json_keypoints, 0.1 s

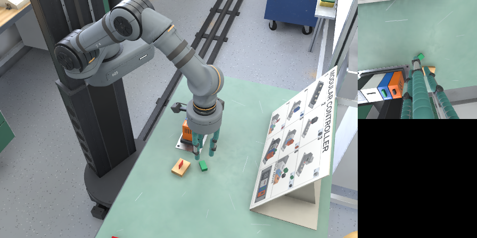R 556 -3 71, 0 1 -100, 87 -49 -1, 39. Camera 981 -504 934, -49 47 -74, 71 71 -3
{"arm": {"points": [556.8, -3.9, 191.5, 530.9, 11.3, 71.7, 581.9, -17.3, 71.3]}}

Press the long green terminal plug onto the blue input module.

{"arm": {"points": [557.0, -4.6, 189.0, 531.0, 10.7, 69.2, 582.1, -17.9, 68.8]}}
